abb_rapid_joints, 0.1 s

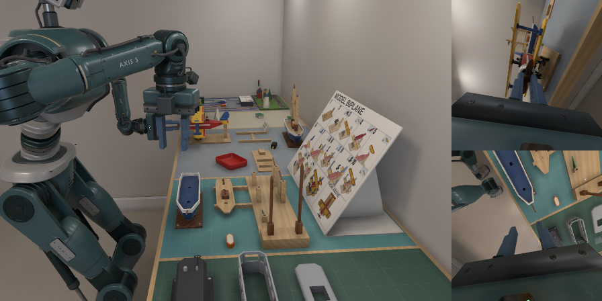R joints 97 77 -84 116 98 -101 -33, 371 -355 233, -2 1 -100, 95 -30 -2, 40. L joints 29 82 -106 119 -81 -80 53, 334 364 69, 100 -2 0, 0 0 -100, 14. Torso joints 379. Base. Camera 429 -1141 500, 7 94 -34, 100 -8 -2
T_ROB_R: MoveAbsJ [96.5,77.5,-84.4,115.9,97.8,-100.9,-33.5], vmax, fine, tool0;
T_ROB_R: g_MoveTo 40.4;
T_ROB_L: MoveAbsJ [29.1,81.9,-106.1,119.1,-81.1,-79.7,52.6], vmax, fine, tool0;
T_ROB_L: g_MoveTo 13.9;
Set_torso [379.0];
Set_base [0.0,0.0,0.0];

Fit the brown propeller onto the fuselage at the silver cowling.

T_ROB_R: MoveAbsJ [96.4,77.2,-84.5,115.5,97.7,-100.9,-33.5], vmax, fine, tool0;
T_ROB_L: MoveAbsJ [30.1,81.5,-105.2,118.5,-80.0,-78.3,52.6], vmax, fine, tool0;
T_ROB_L: g_MoveTo 7.8;
